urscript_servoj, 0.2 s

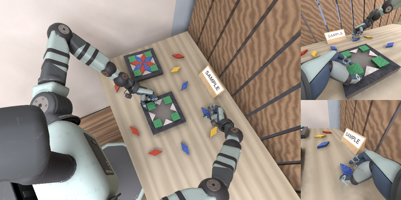R joints 86 19 51 49 -4 -34 -33, 640 -58 23, -27 58 -77, 91 42 0, 27, tips 13 12 104, 13 67 106, 5 36 62, -8 34 55. L joints 105 64 37 125 -2 10 -47, 417 128 44, -13 -65 -75, -98 20 0, 23, tips 14 -14 105, 12 -61 105, 5 -38 52, -9 -36 47. Torso joints 760. Base. Camera 234 -135 906, 21 31 -93, 83 -56 0
servoj([1.5030, 0.3390, 0.8837, 0.8578, -0.0665, -0.5961, -0.5783]) # right
rq_move(170) # right
set_thumb([0.013, 0.012, 0.104]) # right
set_index([0.013, 0.067, 0.106]) # right
set_middle([0.005, 0.036, 0.062]) # right
set_ring([-0.008, 0.034, 0.055]) # right
servoj([1.8289, 1.1085, 0.6442, 2.1815, -0.0345, 0.1670, -0.8272]) # left
rq_move(182) # left
set_thumb([0.014, -0.014, 0.105]) # left
set_index([0.012, -0.061, 0.105]) # left
set_middle([0.005, -0.038, 0.052]) # left
set_ring([-0.009, -0.036, 0.047]) # left
set_torso([0.760])
set_base([0.000, 0.000, 0.0000])

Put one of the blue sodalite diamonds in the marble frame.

servoj([1.4843, 0.3322, 0.8823, 0.8408, -0.0741, -0.5921, -0.5827]) # right
rq_move(216) # right
set_thumb([0.013, 0.023, 0.104]) # right
set_index([0.013, 0.056, 0.106]) # right
set_middle([0.005, 0.037, 0.062]) # right
servoj([1.8116, 1.0971, 0.6423, 2.1678, -0.0476, 0.1638, -0.8348]) # left
rq_move(230) # left
set_thumb([0.014, -0.026, 0.102]) # left
set_index([0.014, -0.050, 0.103]) # left
set_ring([-0.008, -0.036, 0.047]) # left
